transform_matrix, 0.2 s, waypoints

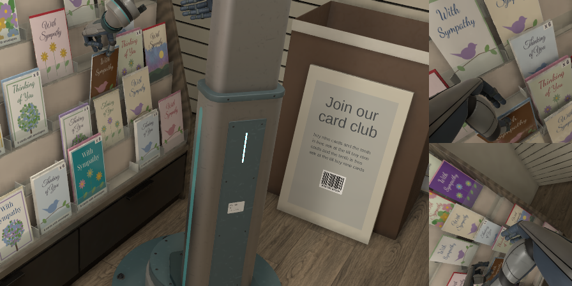R 343 -22 855, 7 99 -14, 87 -13 -48, 93, tips 15 -10 122, 21 103 119, 4 105 123, -13 105 119, -28 101 98. L 374 225 699, 27 -15 -95, -82 -56 -14, 27, tips 15 -26 122, 23 -68 123, 6 -70 123, -9 -32 78, -19 -32 70. Camera -1293 626 1307, 80 -39 -46, -38 -92 10
right matrix: 0.493 0.867 0.071 0.343 0.089 -0.131 0.987 -0.022 0.866 -0.480 -0.141 0.855; gripper: 0.093; thumb: 0.015 -0.010 0.122; index: 0.021 0.103 0.119; middle: 0.004 0.105 0.123; ring: -0.013 0.105 0.119; little: -0.028 0.101 0.098
left matrix: 0.512 -0.815 0.271 0.374 -0.814 -0.561 -0.152 0.225 0.276 -0.142 -0.951 0.699; gripper: 0.027; thumb: 0.015 -0.026 0.122; index: 0.023 -0.068 0.123; middle: 0.006 -0.070 0.123; ring: -0.009 -0.032 0.078; little: -0.019 -0.032 0.070

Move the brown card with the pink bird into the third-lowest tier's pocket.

right matrix: 0.492 0.867 0.071 0.343 0.089 -0.131 0.987 -0.022 0.866 -0.480 -0.141 0.855
left matrix: 0.519 -0.768 0.376 0.378 -0.817 -0.574 -0.045 0.230 0.250 -0.284 -0.926 0.707; gripper: 0.030; middle: 0.007 -0.076 0.123; ring: -0.009 -0.031 0.078; little: -0.018 -0.032 0.071
